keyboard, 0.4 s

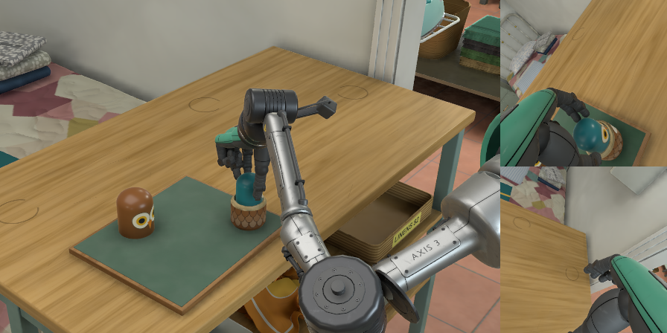R 314 398 1335, 0 100 0, -44 0 90, 96, tips 15 -12 123, 21 106 124, 4 106 125, -13 107 122, -28 104 102. L 16 658 1044, 0 100 0, 36 1 -93, 53, tips 15 -14 124, 24 -81 125, 6 -82 125, -10 -41 57, -22 -41 52. Camera 753, 1 52 86, 100 -3 0

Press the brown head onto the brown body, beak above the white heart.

L> a12 r6 s2 e1 z18 thumb 0 7 0 index -1 -7 0 middle 0 -7 0 ring 0 0 4 little 0 2 4
